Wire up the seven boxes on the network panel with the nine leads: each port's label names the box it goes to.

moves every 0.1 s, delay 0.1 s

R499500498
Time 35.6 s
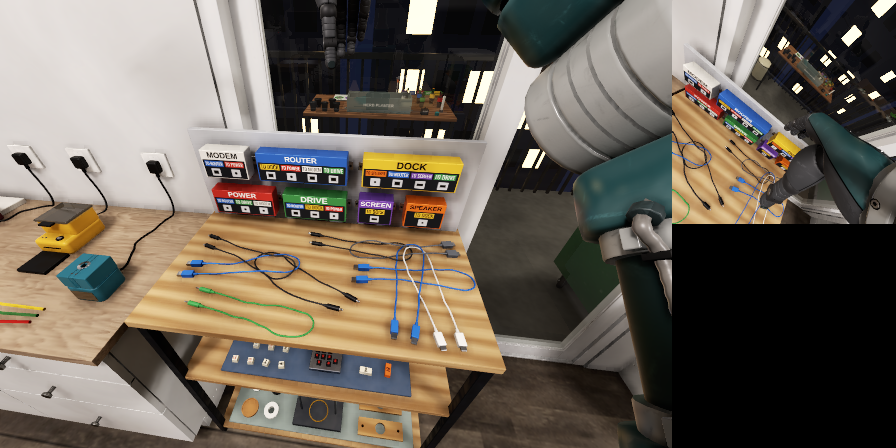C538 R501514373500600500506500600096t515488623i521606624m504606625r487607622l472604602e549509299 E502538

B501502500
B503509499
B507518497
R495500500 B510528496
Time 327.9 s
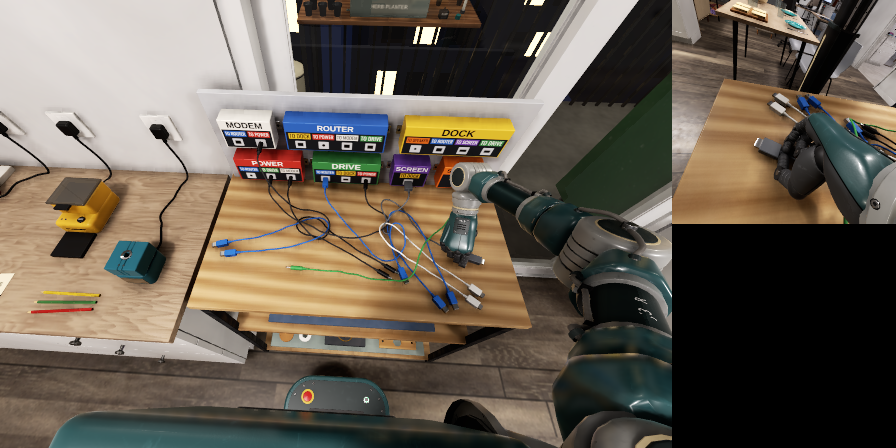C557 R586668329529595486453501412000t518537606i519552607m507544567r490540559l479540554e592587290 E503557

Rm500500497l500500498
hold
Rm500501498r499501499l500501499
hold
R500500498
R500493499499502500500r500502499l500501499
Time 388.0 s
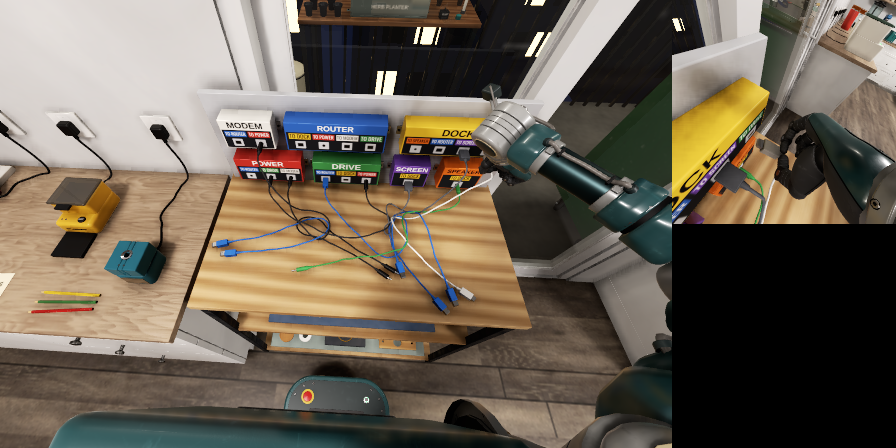C557 R595623365496595530600503505000t517537607i522552609m507545562r490543556l478542551e610572276 E503557

hold
hold
hold
hold
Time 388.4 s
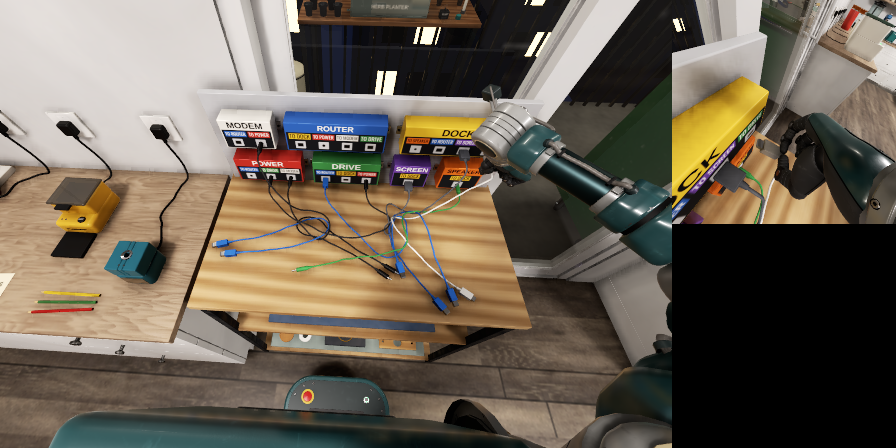C557 R595623364496595530600503505000t517537607i522552609m507545562r490543556l478542551e610572275 E503557

hold
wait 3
Rt501510494i499492494
hold
hold
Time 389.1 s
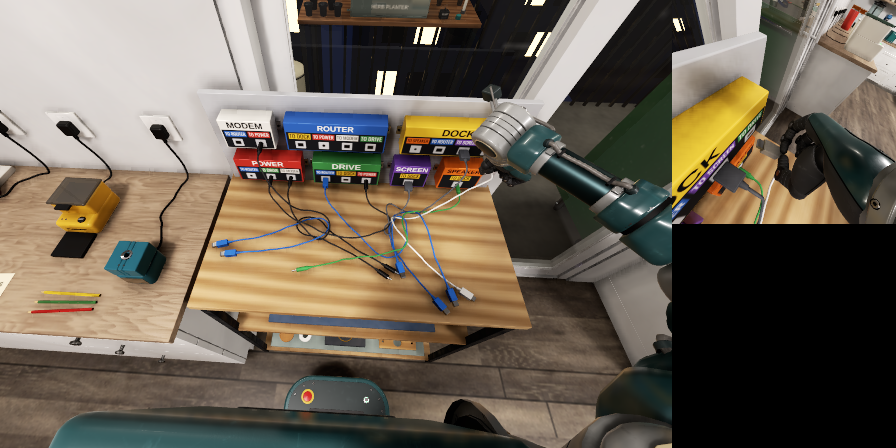C557 R595623364496595530600503505000t517537607i522552609m507545562r490543556l478542551e610572275 E503557

hold
hold
hold
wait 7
R501501500500503495500
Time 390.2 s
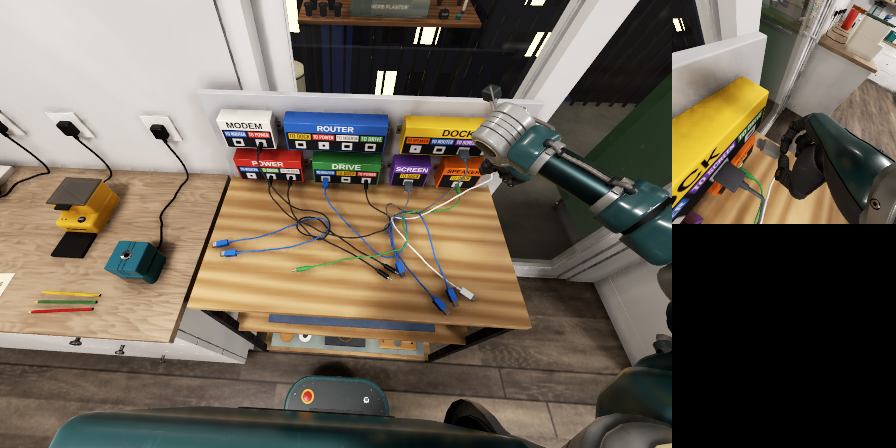C557 R595623364496595530600503505000t517537607i521552609m507545562r490543556l478542551e610572275 E503557

R502503501498505490500
R502503502497507488500
R502502501496508486500
R501502501496508487500
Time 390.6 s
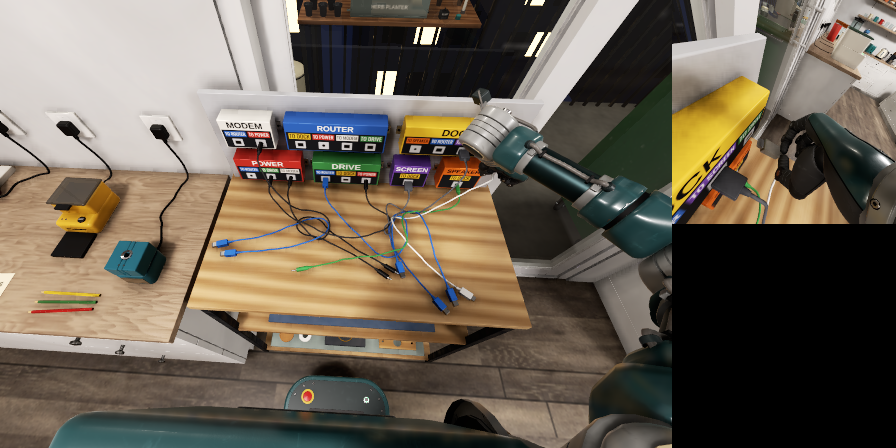C557 R596625365509596527600492498000t517537607i521552609m507545562r490543556l478542551e606574280 E503557

R501502500497507489500
R502501500498504492500
R502501500498502495500
R501501499
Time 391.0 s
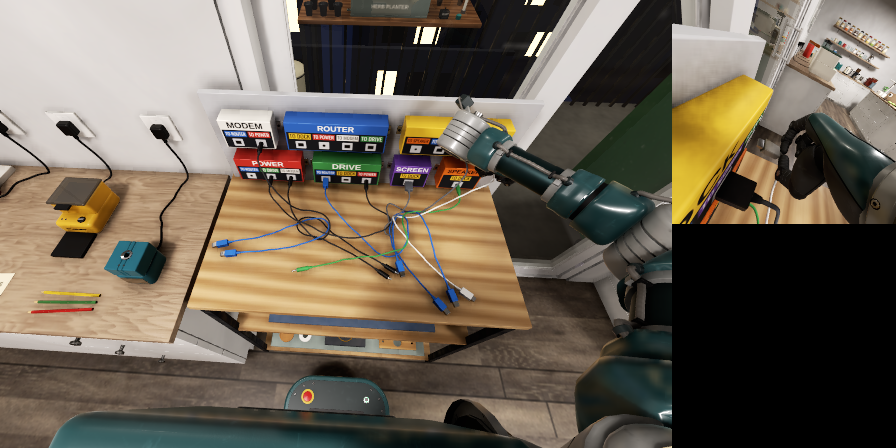C557 R598626365527594520596474489000t517537607i521552609m507545562r490543556l478542551e600576287 E503557

hold
hold
hold
hold
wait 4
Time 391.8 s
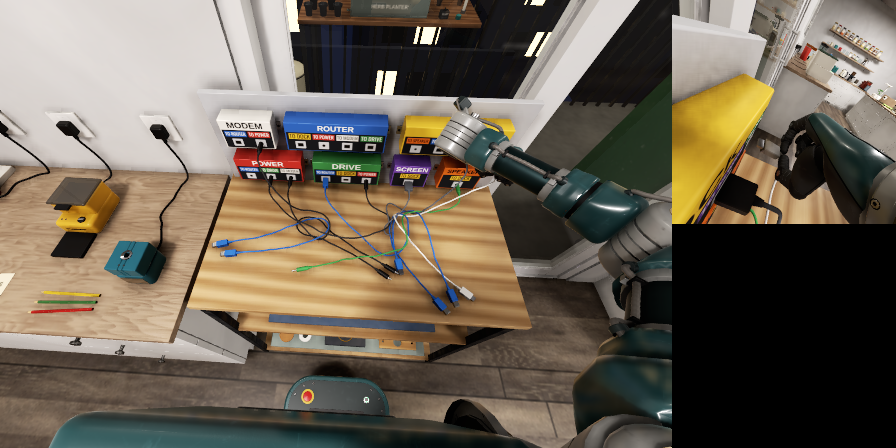C557 R599626365528594519596474489000t517537607i521552609m507545562r490543556l478542551e600576287 E503557

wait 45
R499499500
R498499501500501502500
R497500501500502503500
R497500501500503502500
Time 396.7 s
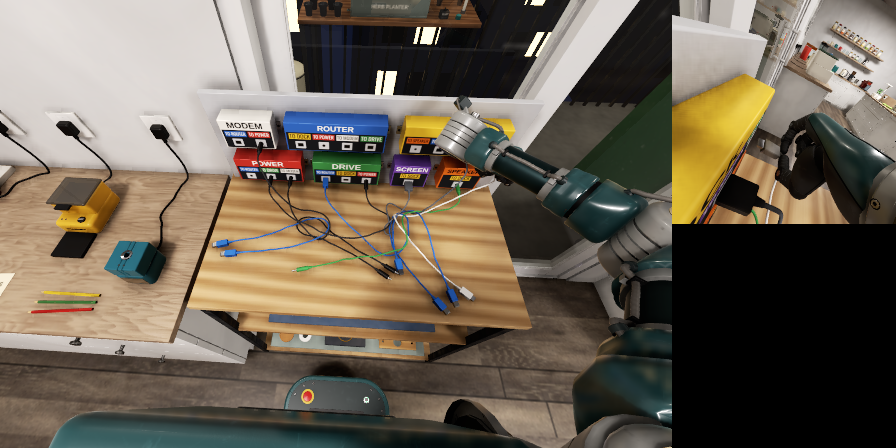C557 R598626366526595519596475488000t517537607i521552608m507545562r490543556l478542551e600576287 E503557

R497499502500503502500
R496499502501502503500
R496499501501502502500
R498499501500501501500
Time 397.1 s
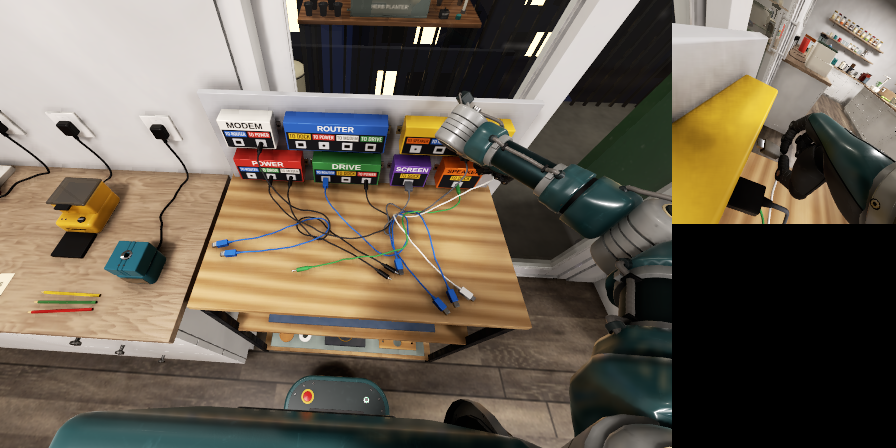C557 R597626367524595518597479485000t517537607i521552608m507545562r490543556l478542551e599576288 E503557

hold
R499499501
R499499502
R499498502
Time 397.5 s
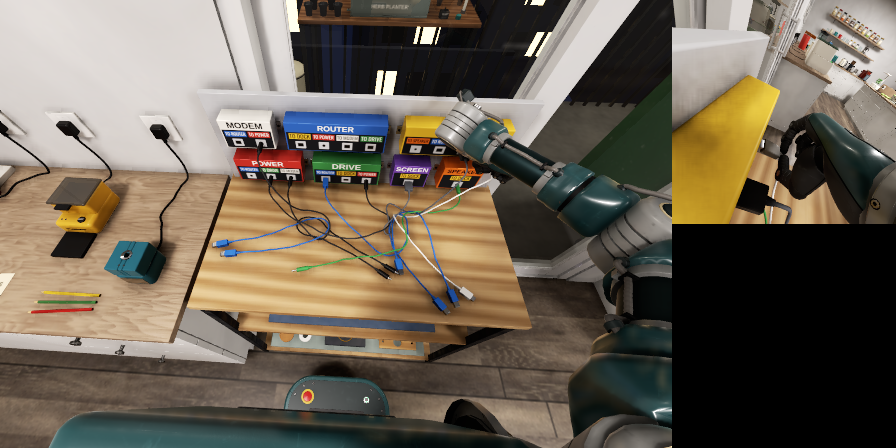C557 R597627368523596518597480484000t517537607i521552608m507545562r490543556l478542551e598577289 E503557

R499498501
R499498501
R498498502t502511494i500490493
R499499499t502513493i500488492
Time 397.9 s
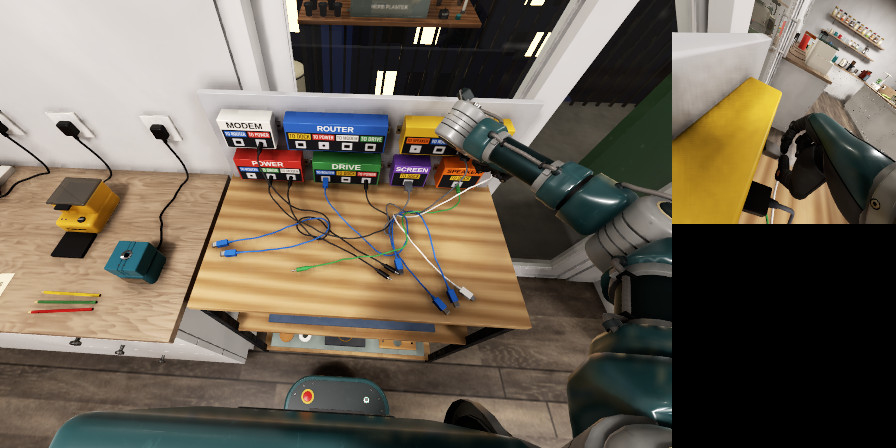C557 R597626369523596518597480484000t516537607i521552609m507545562r490543556l478542551e597577290 E503557

R499499498t503514492i501486491
hold
hold
Ri503486490
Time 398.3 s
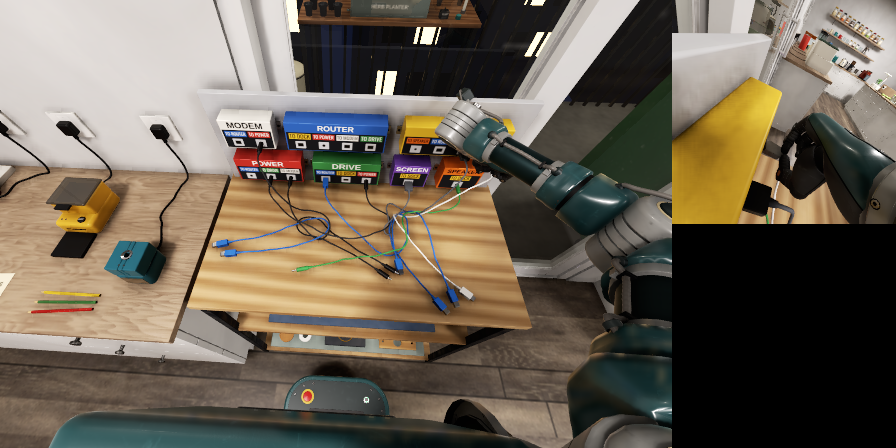C557 R597626368523596518597480484000t516538607i519552609m507545562r490543556l478542551e598577290 E503557

hold
Ri503487490
R498498500502500500500t503510495i502490493l500500499
R497496500504499499500t503509495i502491494
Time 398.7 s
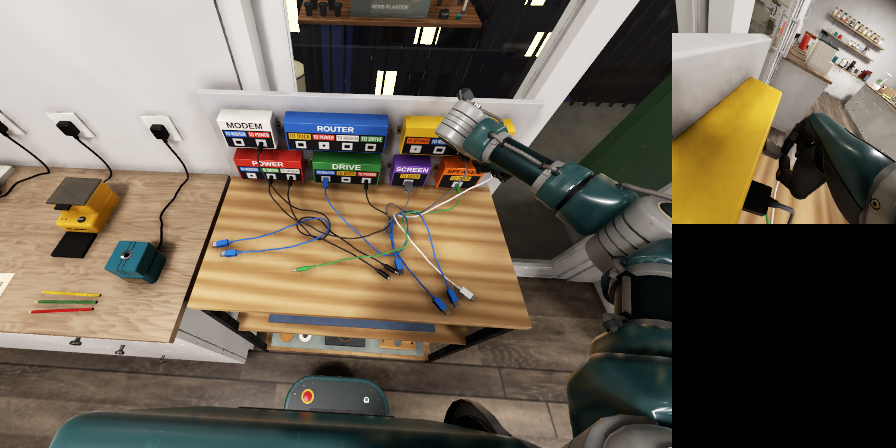C557 R597626368523596519597480484000t515538607i519552609m507545562r490543556l478542551e598577289 E503557

R497494500505499499500t503510495i502490493l501500500
R497494501506499499500t503512493i502489492
R497494501506499499500t504514492i503487491
R498494502506499499500t504515491i503485489
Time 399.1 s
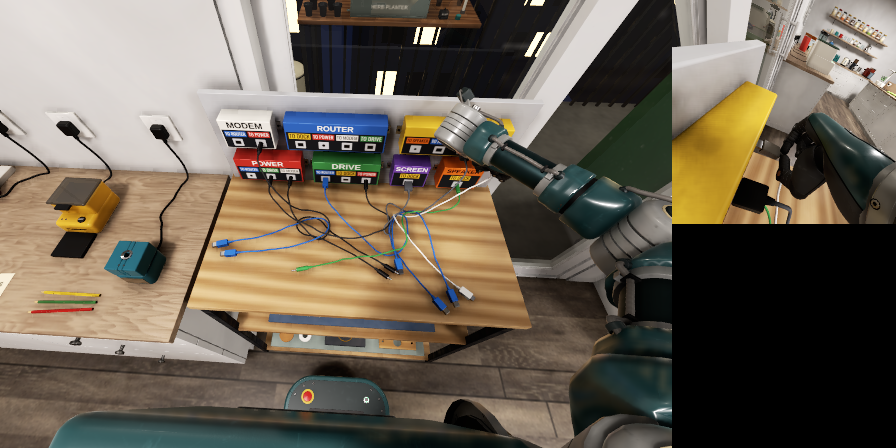C557 R597625369524594525597479484000t515537607i519552609m507545562r490543555l478542550e599577288 E503557

R497493502506499500500t505517489i504484488
R497493503507499500500t505519488i504483486
R498494503506499499500
R498496502503499499500
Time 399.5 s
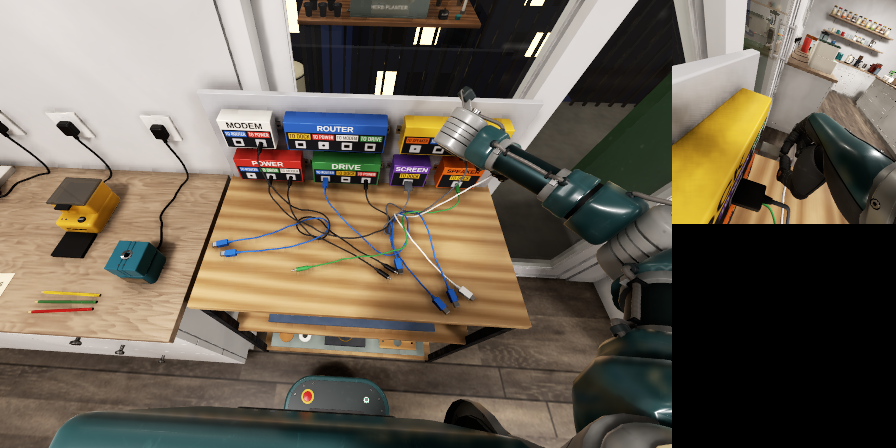C557 R596623369524591534597480484000t514538607i519552609m507545562r490543556l478542551e601577287 E503557

R498497502
hold
hold
R498497504
R498497507501501500500
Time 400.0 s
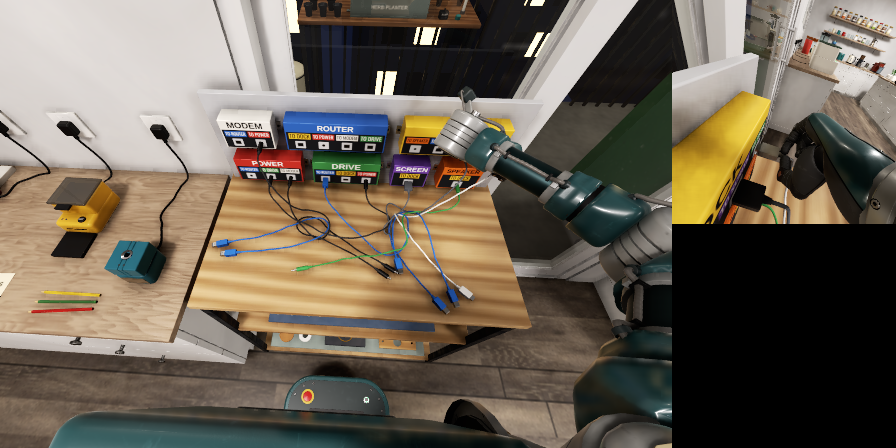C557 R596623369525590535597480484000t514538607i519552609m507545562r490543556l478542551e601577286 E503557

R498497509
R497497509501501500500
R497497510t507517489i504483487
R498497511
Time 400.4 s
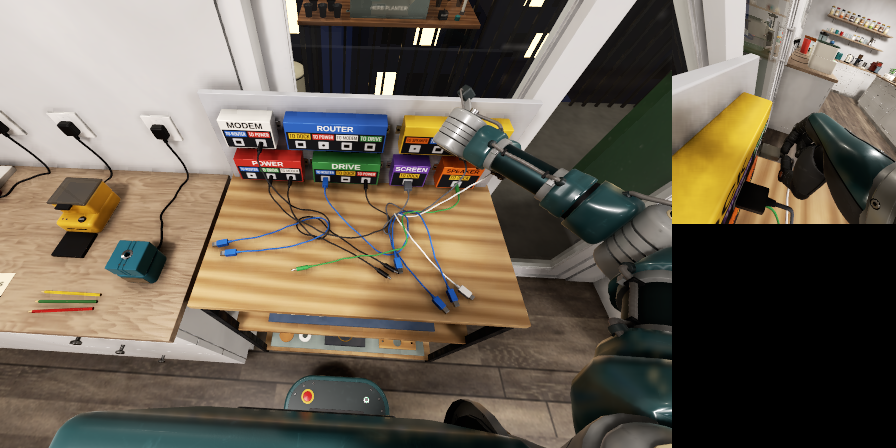C557 R596623371525590534596480482000t513538607i519552609m507545562r490543556l478542551e599577289 E503557

R498498510
R498498512
R499499513
hold
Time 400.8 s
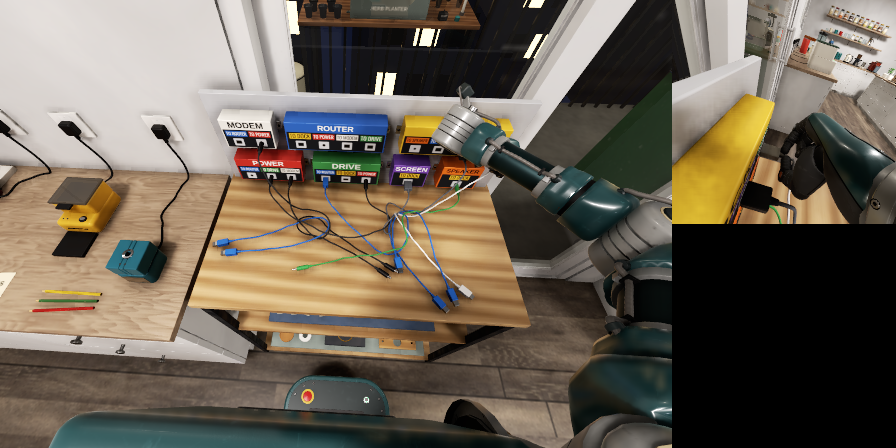C556 R596622373526590534596479482000t513538607i519552609m507545562r490543556l478542551e599578291 E503557

hold
R499500510t507516490i504484489
R499499507t507515491i504485490
R499499504i503486490
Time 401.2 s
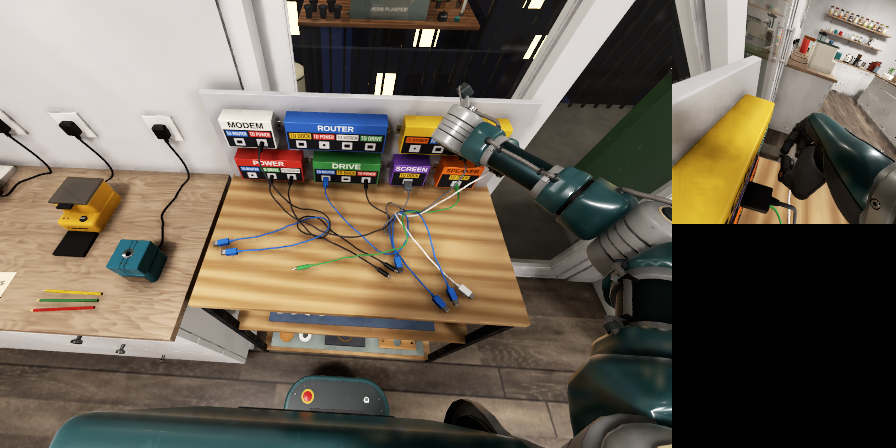C556 R596622373526590534596479482000t513538607i519552609m507545562r490543556l478542551e599578291 E503557

R498500502t506514492
R498500500i503486491
R497499498t506513492i503487491
R497499497
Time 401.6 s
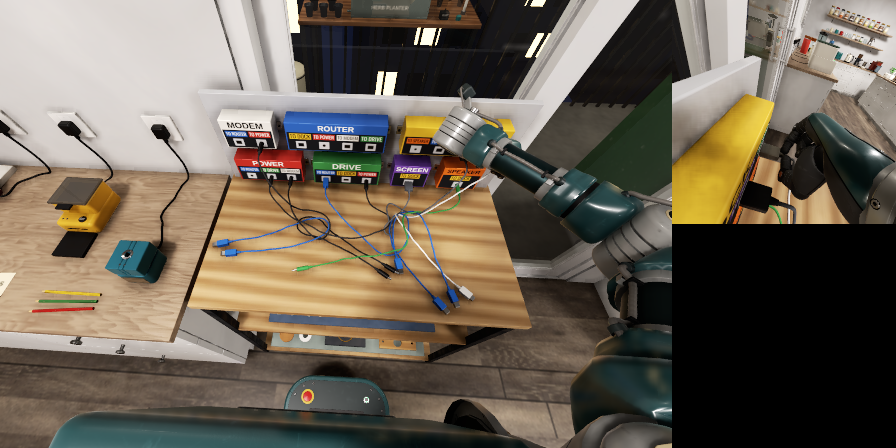C557 R596622371526590535596480482000t513538607i519552609m507545562r490543556l478542551e600578287 E503557

hold
hold
Rt505513493
hold
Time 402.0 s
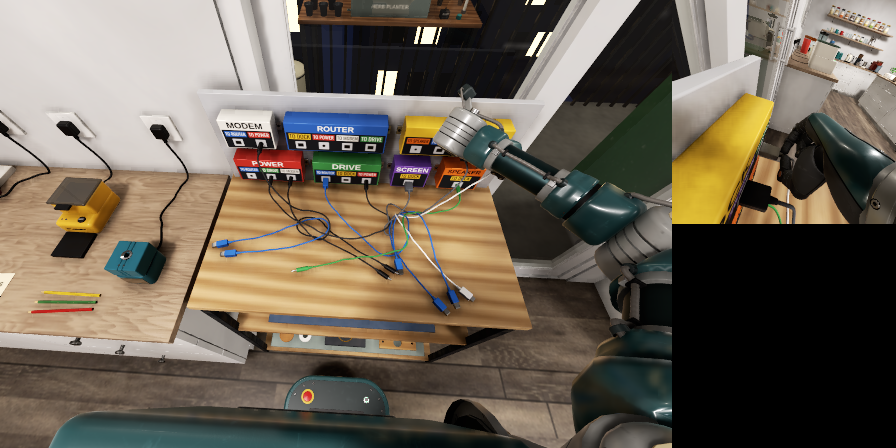C557 R596622370525590535596480482000t514538607i519552609m507545562r490543556l478542551e600578286 E503557

hold
Rt505511493i503490493m500500501r499500501l500500501
Rt504504496i501499496m500499505r500498504
Rt503496499i499509499m500499509r500498507l501498505
Rt503492501i499512500m499499509r500498508l501497507
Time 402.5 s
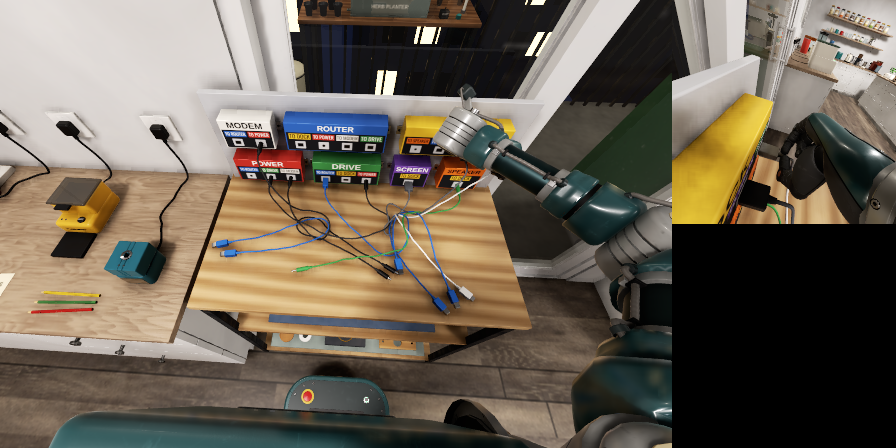C557 R595622370525590535596480482000t515537607i519553608m507545564r490543557l478542551e600578286 E503557

Rt501491502i498511501
Rt500495500i499505500m500500503r500499503l500500504
Rm500500502l500500502
Rr500500501
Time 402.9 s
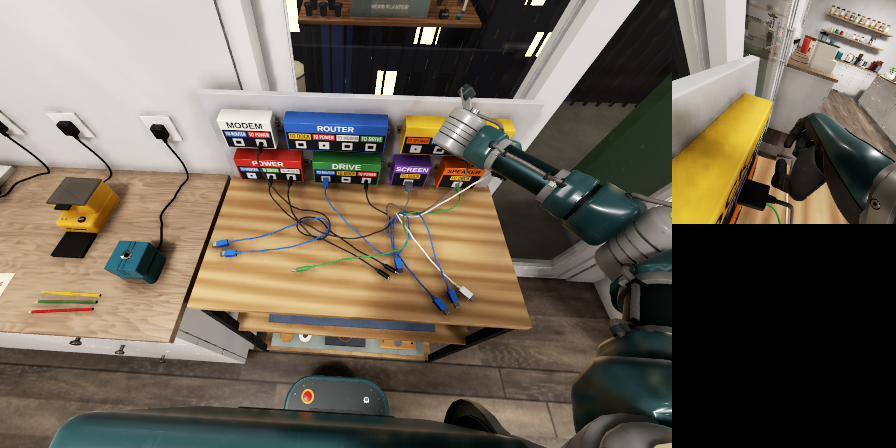C557 R596622370525590535596480482010t518529607i517565608m506544573r490540565l479539559e600578286 E503557

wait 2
R499498499
R498497499
R498494498
R497490498
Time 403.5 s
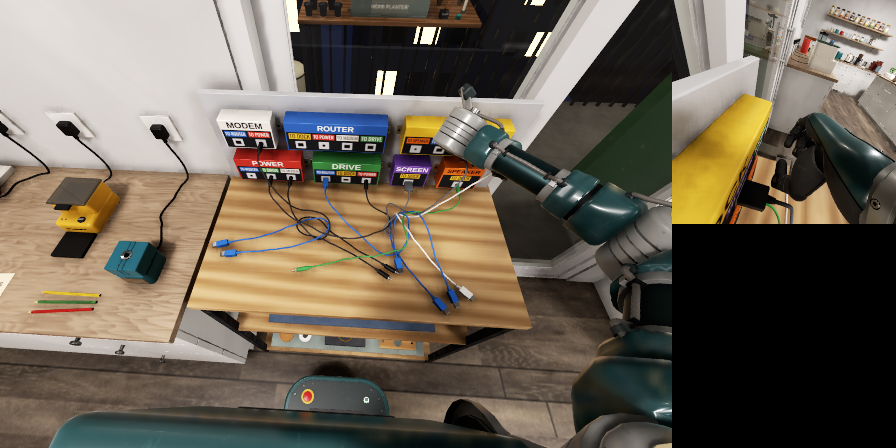C557 R595622370525590535596480482010t518529607i517565608m506544574r490540566l479539560e600577286 E503557

R496486492e504492499
R494482484
R494482477
R495487472
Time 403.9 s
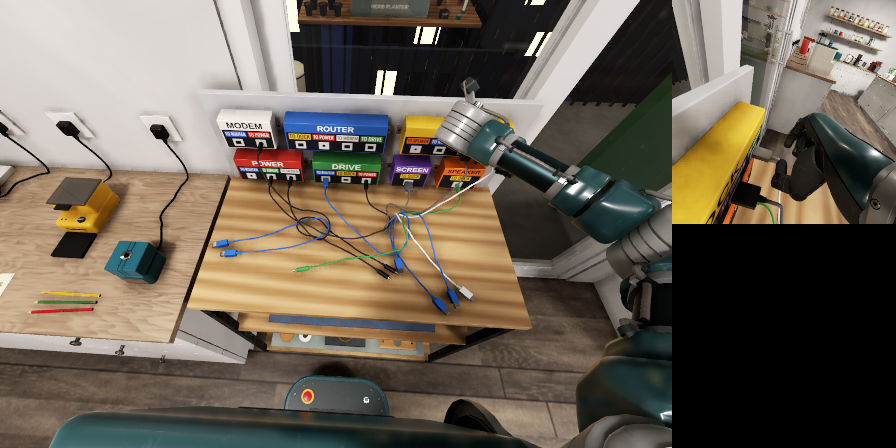C557 R594615365525590535596480482010t518529607i517565608m506544574r490540566l479539560e603574284 E503557

R497492475
R498496481
R498498488
hold
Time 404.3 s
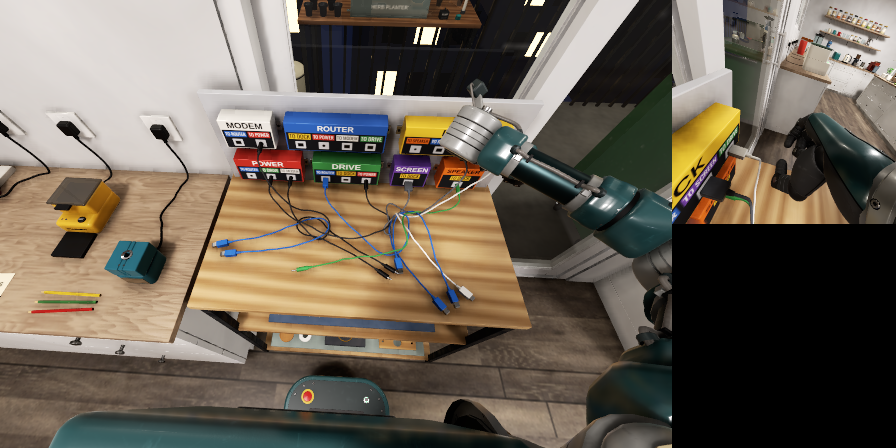C557 R593613357525590535596480482010t518529607i517565608m506544574r490540566l479539560e606574280 E503557

hold
hold
B500504500
B500514500
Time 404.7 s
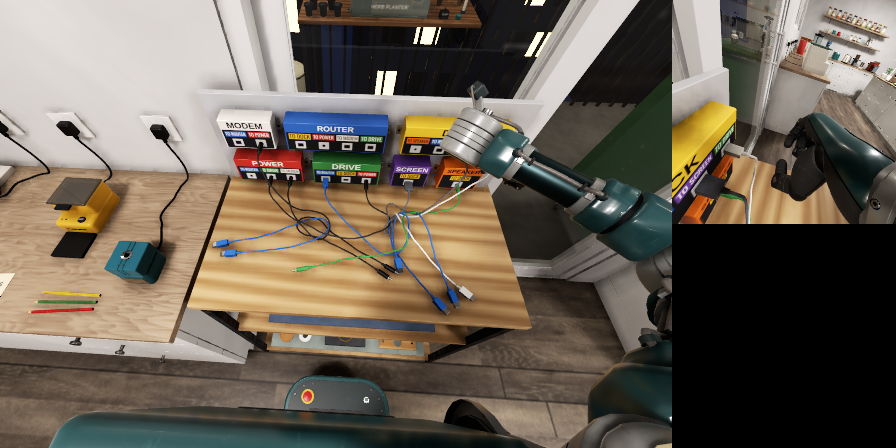C557 R593613356525590535596480482010t518529607i517565608m506544574r490540566l479539560e606574279 E503557

B500529500
B500543500
B500553500
B500558500
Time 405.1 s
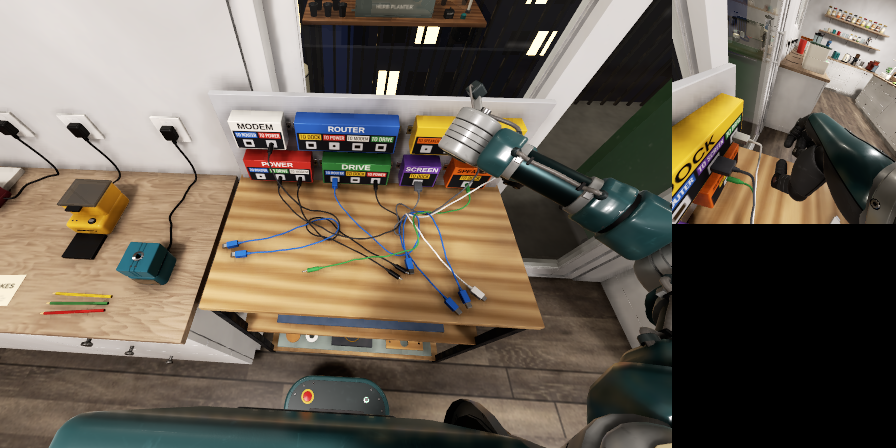C557 R591612356525590535596480482010t518529607i517565608m506544574r490540566l479539560e602574280 E503557

B499558500
B499553500
B500544500
B500532500
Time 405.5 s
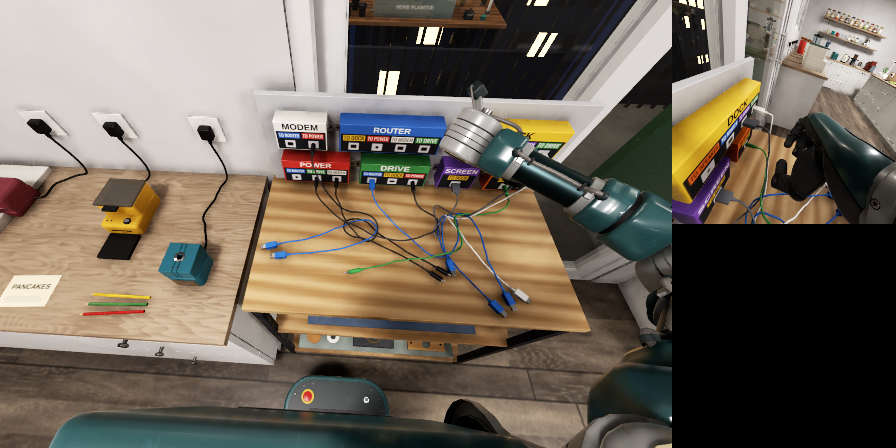C557 R593612356525590535596480482010t518529607i517565608m506544574r490540566l479539560e608574279 E503557

B500518500
hold
hold
hold
